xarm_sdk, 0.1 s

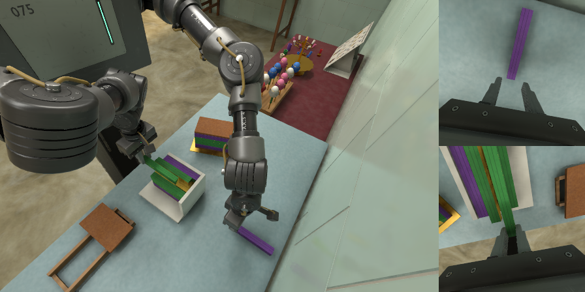R 263 12 142, 0 0 -100, 21 -98 0, 17. L 610 111 71, 0 0 -100, 21 -98 1, 43. Base. Camera 708 -108 741, -41 45 -79, 69 72 5
right.set_servo_cartesian([263.3, 12.2, 142.2, 179.7, -0.2, 12.3])
right.set_gripper_position(135)
left.set_servo_cartesian([610.2, 111.3, 71.1, 179.7, -0.2, 12.1])
left.set_gripper_position(330)
base.move(0.0, 0.0, 0.0)

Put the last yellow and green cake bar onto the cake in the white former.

right.set_servo_cartesian([263.3, 13.1, 139.2, 179.8, -0.2, 12.3])
right.set_gripper_position(115)
left.set_servo_cartesian([609.9, 111.1, 71.1, 179.7, -0.2, 12.1])
